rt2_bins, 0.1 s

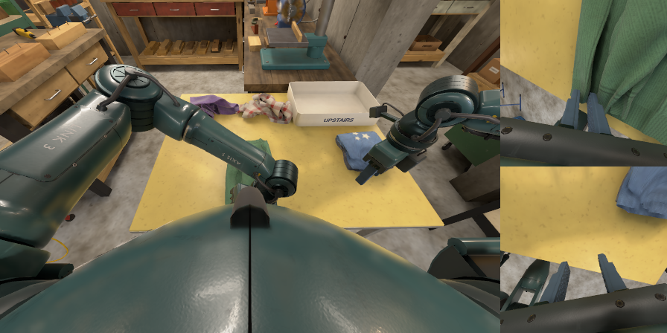R 337 -303 959, 0 0 -100, 48 -88 0, 45. L 280 39 846, -2 50 -87, 1 -87 -50, 13. Base. Head 0 54. Camera 102 0 1323, 58 0 -81, 0 -100 0

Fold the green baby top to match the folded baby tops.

0 128 128 128 128 128 128 151 127 127 128 128 128 128 214 128 128 128 128 128
